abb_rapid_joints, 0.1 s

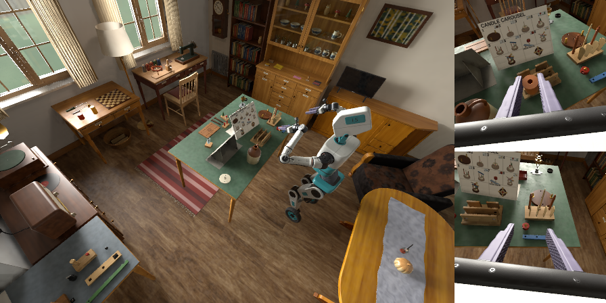R joints 99 49 -54 122 -107 103 59, 496 -201 412, 75 7 -66, 9 -100 0, 66. L joints 78 41 -43 123 -128 101 52, 543 173 366, 80 -11 -59, -14 -99 0, 31. Torso joints 328. Base. Camera -98 1517 1589, 46 -46 -76, -66 -75 6
T_ROB_R: MoveAbsJ [99.3,49.4,-53.9,122.3,-107.2,102.7,59.5], vmax, fine, tool0;
T_ROB_R: g_MoveTo 66.3;
T_ROB_L: MoveAbsJ [77.9,41.1,-43.5,123.4,-127.8,101.2,52.0], vmax, fine, tool0;
T_ROB_L: g_MoveTo 30.7;
Set_torso [328.0];
Set_base [0.0,0.0,0.0];

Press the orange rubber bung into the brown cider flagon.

T_ROB_R: MoveAbsJ [99.2,49.5,-54.0,122.3,-107.4,102.5,59.3], vmax, fine, tool0;
T_ROB_L: MoveAbsJ [77.9,40.9,-43.6,123.2,-128.0,101.3,51.9], vmax, fine, tool0;
T_ROB_L: g_MoveTo 0.0;
Set_base [-38.9,-2.3,5.9];
